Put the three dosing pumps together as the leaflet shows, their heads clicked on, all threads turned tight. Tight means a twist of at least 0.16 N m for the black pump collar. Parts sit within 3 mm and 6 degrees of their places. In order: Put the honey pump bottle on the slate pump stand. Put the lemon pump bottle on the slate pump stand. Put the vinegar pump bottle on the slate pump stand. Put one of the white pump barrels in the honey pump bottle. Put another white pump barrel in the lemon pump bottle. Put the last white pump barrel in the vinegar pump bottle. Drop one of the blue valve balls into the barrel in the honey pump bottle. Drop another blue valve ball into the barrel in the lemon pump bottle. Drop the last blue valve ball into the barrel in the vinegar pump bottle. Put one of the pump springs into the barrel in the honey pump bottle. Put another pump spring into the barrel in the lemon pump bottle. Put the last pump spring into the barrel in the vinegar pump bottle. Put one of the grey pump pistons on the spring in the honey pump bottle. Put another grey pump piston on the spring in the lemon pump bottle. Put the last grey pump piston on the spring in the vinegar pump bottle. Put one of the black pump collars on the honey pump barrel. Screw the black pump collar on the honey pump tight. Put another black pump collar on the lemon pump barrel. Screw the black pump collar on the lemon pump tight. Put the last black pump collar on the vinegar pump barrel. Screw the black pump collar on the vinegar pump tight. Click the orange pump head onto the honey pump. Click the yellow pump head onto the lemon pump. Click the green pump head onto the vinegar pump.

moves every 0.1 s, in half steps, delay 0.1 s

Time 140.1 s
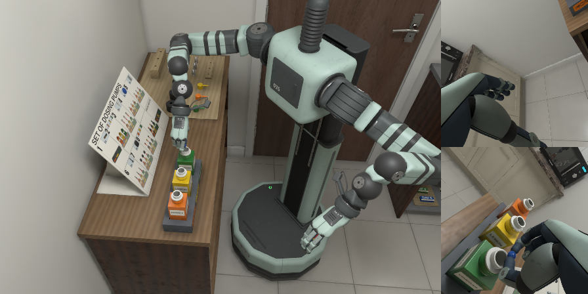C546 R468723460499600500488500401003t515528590i515550591m506537557r492535551e463677550 L564716371500600501587500549081t513510603i518411604m503411605r489410602e645681399

R503512503
R503510503t500501500
R501506502i500499500
Rt500499500i500501500
hold
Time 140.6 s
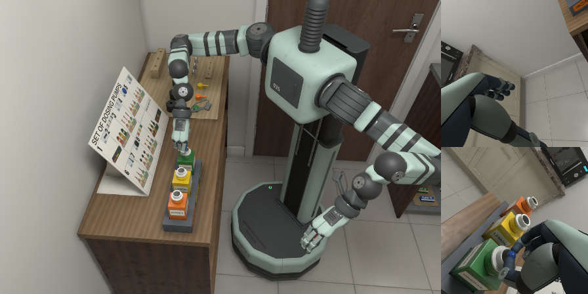C546 R468725460499600500488500401003t515528590i515550591m506537557r492535551e464679550 L564716371500600501587500549081t513510603i518411604m503411605r489410602e645681399

Rt500499500i500501500
Rt500499500i500501500
Rt500497500i500503500
hold
Ri499503500m500500503r500499502
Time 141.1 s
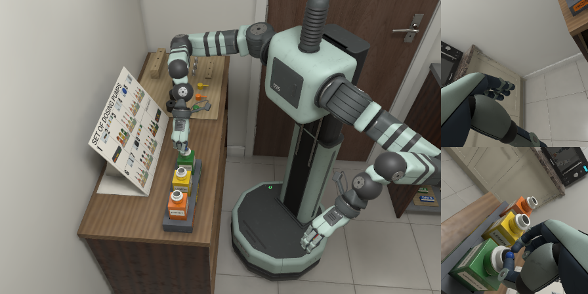C546 R468725460499600500488500401006t514526590i515552591m506537557r492535551e464679550 L564716371500600501587500549081t513510603i518411604m503411605r489410602e645681399

Rm500500504r500499503
R502498504m500500504r500499504
R502488504m500500503
R502478504r500500502
R501474502
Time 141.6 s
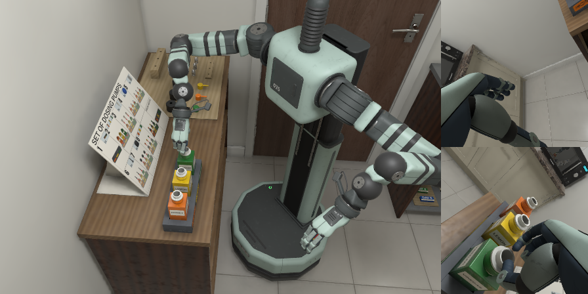C546 R468725460499600500488499401009t514524590i515555591m506537561r492534554e463678550 L564716371500600501587500549081t513510603i518411604m503411605r489410602e645681399

R501476502
hold
R502496504
hold
hold
hold
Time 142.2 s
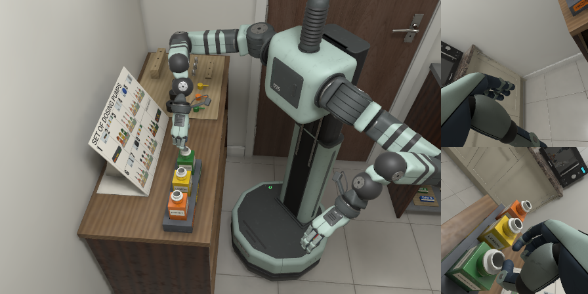C546 R468720461499600500488500401009t514524590i515555591m506537562r492534555e463676550 L564716371500600501587500549081t513510603i518411604m503411605r489410602e645681399

R501498502t500497504i500504505m499500504
Rt500488511i500514512m499504519
Rt501479514i503526513m498524537
Rt499472510i503526508m499544538
Rt499476503i505519501m498544524
Rt498485499m502533507
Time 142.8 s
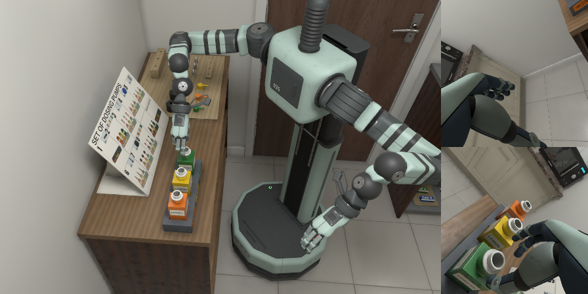C546 R468720460499600500488500401063t514499605i517583606m503565603r492534555e463675550 L564716371500600501587500549081t513510603i518411604m503411605r489410602e645681399

Ri503503499m502516500
hold
Ri501504499m501503500
hold
hold
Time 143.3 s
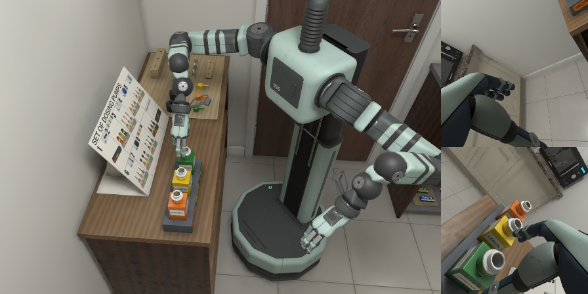C546 R468720460499600500488500401081t513490603i520587605m505589605r492534555e463675550 L564716371500600501587500549081t513510603i518411604m503411605r489410602e645681399

hold
R498494514e501502508
R492486530500502500500t500503501i500499501m500498500e503500523
R484482557t500505501i500499500m500499500e509492551
R479482581500504500500t500510502i500497501m500497500r500500499e518490575
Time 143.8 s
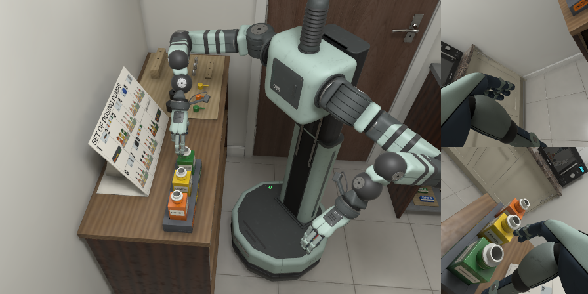C546 R467718465499600500487500401081t513491604i520588605m505589605r492534555e463676552 L564716370500600501587500549081t513510603i518411604m503411605r489410602e645682399

R478484598500506500500t500504501m500499500r500500501
R479488606500506500500t500504500i500497500m500496500r500500501
R483492608499508498500t500503500i500498500m500495500r500500501
R485494608499508498500i500497500m500494500
R486498607500510500500t499503500i500496499m500495500
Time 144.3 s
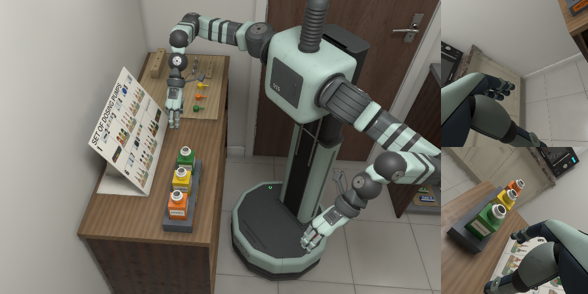C546 R461715492500600500481499402071t513499605i520580607m505584605r492534556e473671578 L564716371500600501587500549081t513510603i518411604m503411605r489410602e645681399

R489500608500512500500t499503500i500496498m500495500
R492502609500512500500t500503500i500502499m500495500
R494504610500512500500t500503500i500511499m500495500
R498508608500514500500t500503500m500495500
R500510607500516500500t500504500i500506499m500495500e592466544
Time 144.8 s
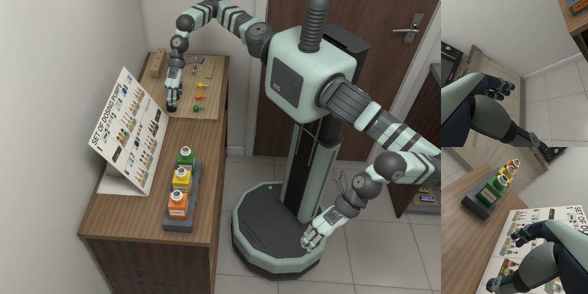C546 R458716522499600499470499405065t513503605i520583606m505576605r492534556e495664601 L564716371500600501587500549081t513510603i518411604m503411605r489410602e645681399

R501512609500516500500m500495500e593462537
R502512608502516499500t500504500m500495500
R506514607502516499500m500495500
R509516608500516500500t500504500m500495500
R509520608500518500500t500507500m500495500
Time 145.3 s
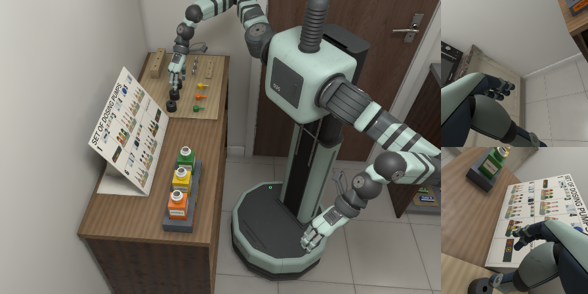C546 R458720551500600500456500410058t513508605i520587605m505569605r492534556e519655611 L564716371500600501587500549081t513510603i518411604m503411605r489410602e645681399

R511520607500518500500t500509500m500495500
R510522605500516500500t500508500m500495500
R512524604500516500500t500502500m500496500
R515528603502518499500t500503500
R516530605503518501500t500502499i500498500m500498499r500500499
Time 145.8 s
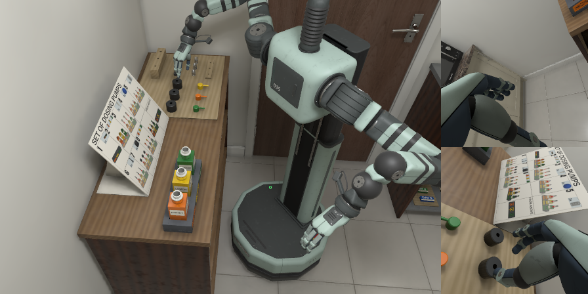C546 R461726580500600499442499419046t513516605i520587605m505562605r492534556e535652612 L564716371500600501587500549081t513510603i518411604m503411605r489410602e645681399

R517532602501516502500t500499500i500499500m500499500
R518534599500514500500t500501500i500496500
R517538597502514499500i500494500
R516544596502514499500i500491500
R514550581500512500500i500490500
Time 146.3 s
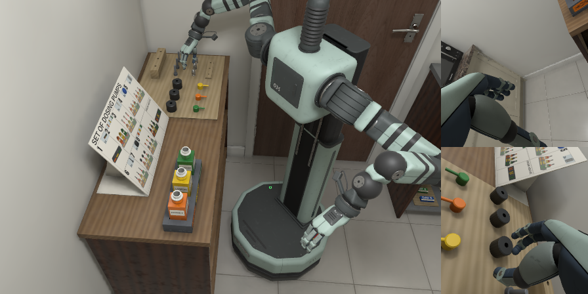C546 R465736608500600500430500428041t513518605i519581605m505560605r492534555e539654613 L564716371500600501587500549081t513510603i518411604m503411605r489410602e645681399

R513554564500508500500i500490500
R507546536i500489500
R503532512502502499500i500489500
R501516502t500503500i500501500m500499500
R501504497t500507499i500501500m500497499r500500499
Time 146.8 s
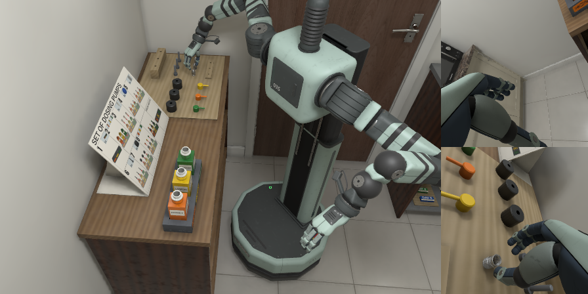C546 R467748620500600500427500432032t513518605i519565605m505560605r492534555e535660614 L564716371500600500587500549081t513510603i518411604m503411605r489410602e645681399

Rt500499500i500497500m500501500r500500501
Ri500495500m500501500r500500501
Rt500496500i500495500r500500501
Ri500497500
hold
R501500497
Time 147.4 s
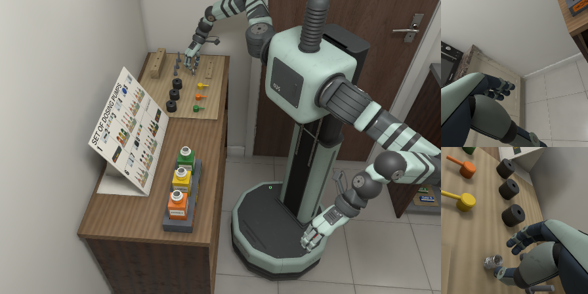C546 R467748620500600500426500432030t513518604i519562606m505560605r492534556e535660614 L564716371500600500587500549081t513510603i518411604m503411605r489410602e645681399

hold
hold
hold
R500512500
R500524500
R502526499
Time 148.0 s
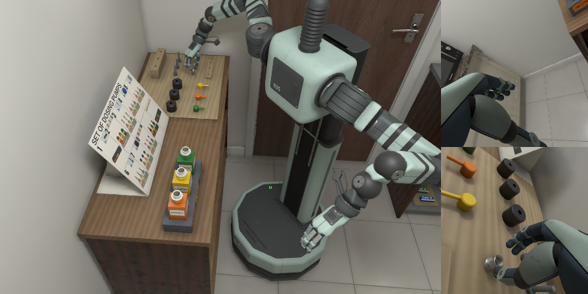C546 R467749620500600500426500432030t513518604i519561605m505560605r492534556e534661614 L564716371500600500587500549081t513510603i518411604m503411605r489410602e645681399

R500522500
R499512498
R501504497
R502500499
Rt500501500i500498500m500499500
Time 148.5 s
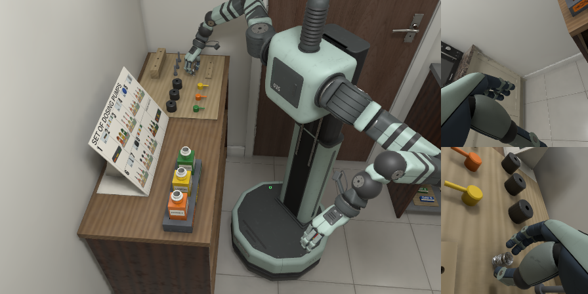C546 R467754619500600500426500432030t513518604i519561606m505560605r492534556e533664614 L564716371500600500587500549081t513510603i518411604m503411605r489410602e645681399

Rt500505500i500495500m500495500
Ri500495500
Ri500494500m500495500
Rt500504500i500495500m500495500
Rt500504500
Rt500504500
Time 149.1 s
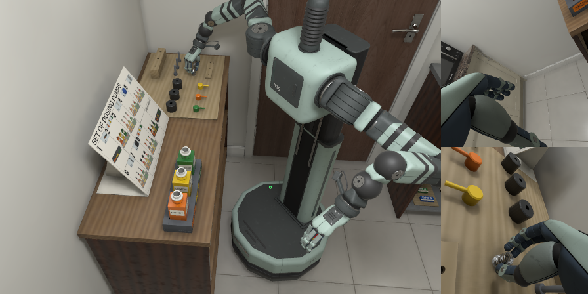C546 R467754619500600500426500432019t513523604i520554606m505554605r492534556e533664614 L564716371500600500587500549081t513510603i518411604m503411605r489410602e645681399

Rt500503499i500497499m500498499r500500499
Rt500507498i500495499m500496499r500500498
Rt501510497i499494498m500494498r500500497
R500498500m500495498
R500492500t501510497i499495498m500494497r500500498
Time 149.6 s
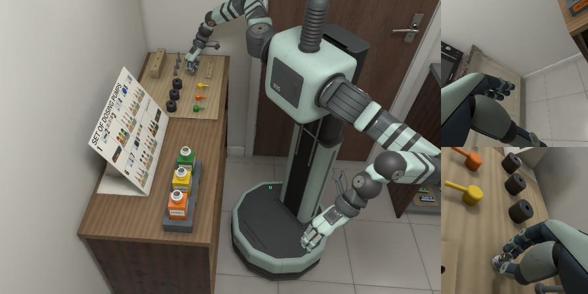C546 R467754619500600500426500432013t513526604i520550605m505552605r492534554e533664614 L564716371500600500587500549081t513510603i518411604m503411605r489410602e645681399

R500484500m500494498r500500498
R502482499i500495499m500495498r500500498
R502484499r500500498
hold
R502496499r500500498
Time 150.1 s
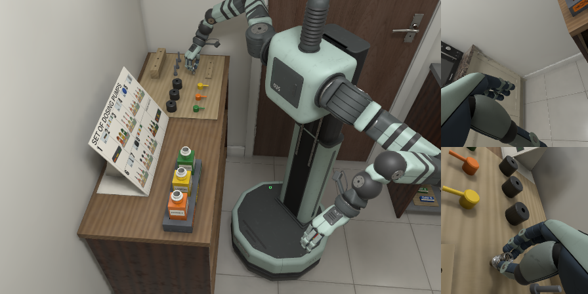C546 R467750619500600500426500432012t513527604i520550605m505551605r492534551e534662614 L564716371500600500587500549081t513510603i518411604m503411605r489410602e645681399

Rt501508498i499496499r500500498
Rt500507498m500496498
R499498498t500506499i499497499r500501499
R500488496t500505499m500497499
R499476487500496500500
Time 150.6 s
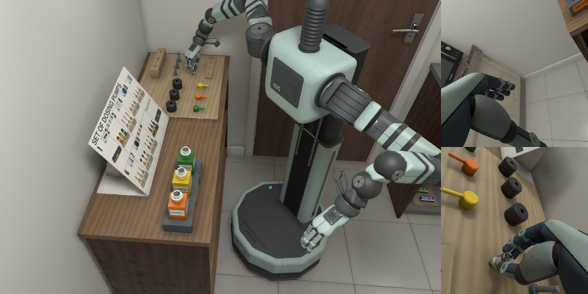C546 R467750619500600500426500432012t513526604i520550605m505551605r492534548e534661614 L564716371500600500587500549081t513510603i518411604m503411605r489410602e645681399

R495470460500492500500t501505499i500498500m500498500r500501500
R493466431500488500500t501504499i500499499r500501501
R492466409498484501500t501503499m500498499r500500502
R490468399498482501500t501502499i499499499m500499499r500499503e508492499
R488470396500482500500e500494500
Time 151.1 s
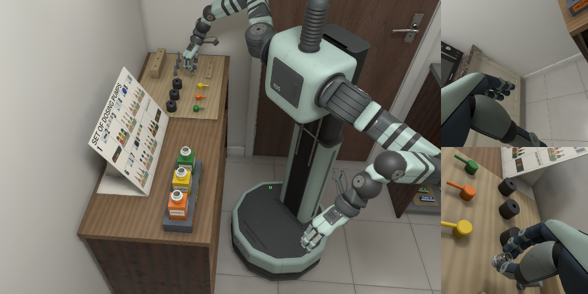C546 R466742606500600500433500426013t513526604i520550605m505552606r492535549e537656613 L564716371500600500587500549081t513510603i518411604m503411605r489410602e645681399

R488472394500482500500t500506499i499498500m500497499
R488474394500482500500t501510497i499495499m500495498r500501499
R488476394498482501500t501511497r500501498
R489476393498482501500i499494498m500495498
R490476395499480498500i499495498r500500498
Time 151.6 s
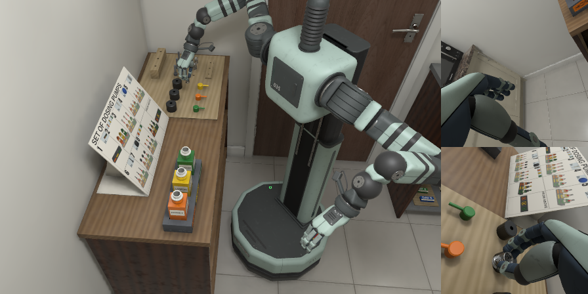C546 R463735576500600500447500416012t513526604i520550605m505551605r492535550e533655613 L564716371500600500587500549081t513510603i518411604m503411605r489410602e645681399

R490474395499480498500t500509498r500501498
R489476393498482501500t500508498
R489476393498482501500
R490476395500482500500i500496499
R492476394500482500500t501507498i500497499m499496498
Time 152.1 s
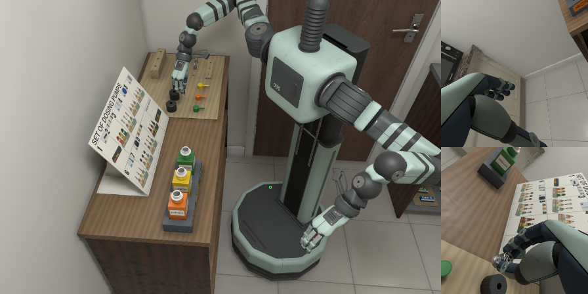C546 R460728547500600500463500407012t513526604i519550605m506551605r492536548e517658611 L564716371500600500587500549081t513510603i518411604m503411605r489410602e645681399

R494476393500482500500
R494478393500482500500t501506498m500497499
R494478393498482501500
R495476395498482501500t501508498m500497499
R497476394500484500500t501510497i499496499m500495498
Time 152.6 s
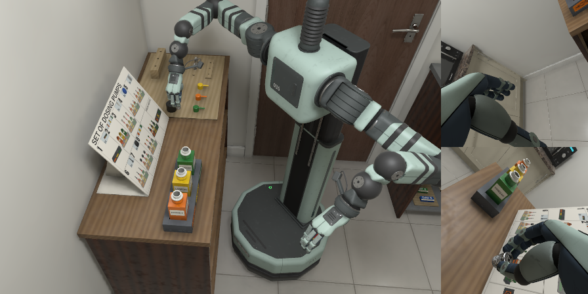C546 R458722517500600500479500402012t513526604i520550605m505551605r492536548e493665600 L564716371500600501587500549081t513510603i518411604m503411605r489410602e645681399

R498478393500484500500i499495499e416520415
R498478393500482500500e423516407
R499478395500482500500e432508401
R501478394499484503500e441504397
R504478395499486503500t501507498i499496498m499496498
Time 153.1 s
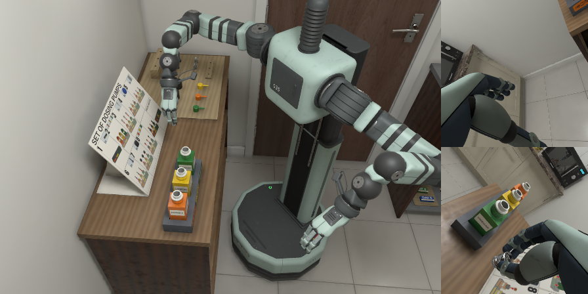C546 R457716488500600500496500400012t513527604i520550606m506551605r492536548e471669576 L564716371500600501587500549081t513510603i518411604m503411605r489410602e645682399

R504480395500484500500i499496499m499496499
R504480395500484500500t501506499m500497499
R505480395498486501500t501508498i499496499m500496499
R508482396498486501500t500507498e490490390
R510484395500486500500t500506499i499497499m500497499
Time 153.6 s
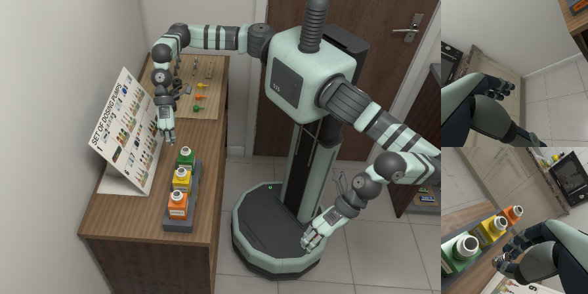C546 R458711458500600500510500401012t513526604i520550606m505551605r492536548e462666547 L564716371500600501587500549081t513510603i518411604m503411605r489410602e645681399

R513486396500488500500t500504499m500498499r500499501
R513486398499488503500t500503499i500498499
R518490398499490503500t500503499i500499499m500499499r500499502
R521496399498490501500t500502500m500499500r500499503
R519510415498492501500t501505499i499498500e547494398
